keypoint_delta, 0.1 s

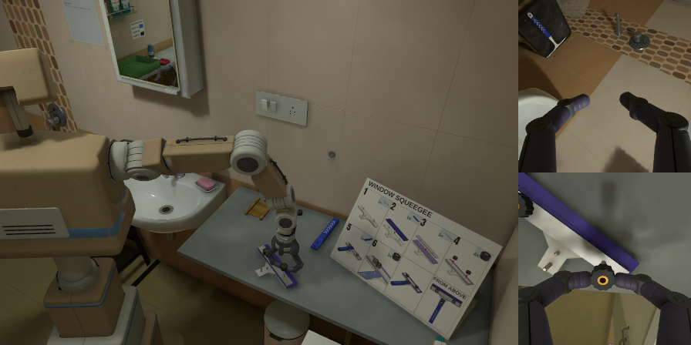R 78 1023 902, 0 100 0, 90 -1 -43, 21, tips 0 -21 130, 0 17 131. L -900 805 1311, -12 51 85, -48 -78 40, 35, tips 0 26 146, 0 -25 146. Base. Camera 1076, 0 57 82, 100 1 0

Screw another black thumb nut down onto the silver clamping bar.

R501506499513501493486501506t500502499i500496499 L500500500502504498498497502t500500500i500500500 B500500500
